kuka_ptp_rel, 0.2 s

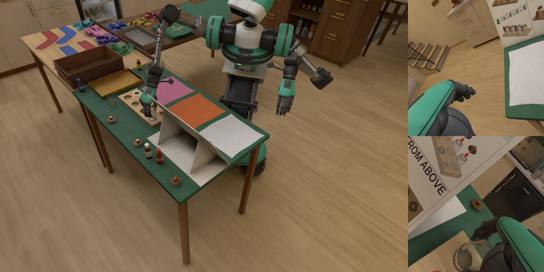R joints -35 132 7 92 95 -17 42, 578 -421 887, 0 0 -100, 99 -12 0, 45, tips 15 15 124, 24 75 125, 7 76 125, -10 43 56, -22 41 51. L joints 38 55 -15 131 49 -98 41, 461 241 992, 0 0 -100, -100 0 0, 96, tips 15 12 123, 21 -106 124, 4 -106 125, -12 -107 122, -28 -104 102. Torso joints 232. Base. Camera 1596 145 1792, -70 -18 -69, -27 96 2

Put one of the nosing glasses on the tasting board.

R: PTP_REL {A1 -0.73, A2 -0.12, A3 0.28, A4 -0.31, A5 -0.58, A6 0.28, A7 0.43}
R: GRIP(30.6)
L: PTP_REL {A1 0.02, A2 -0.02, A3 -0.06, A4 0.06, A5 -0.05, A6 -0.05, A7 0.06}
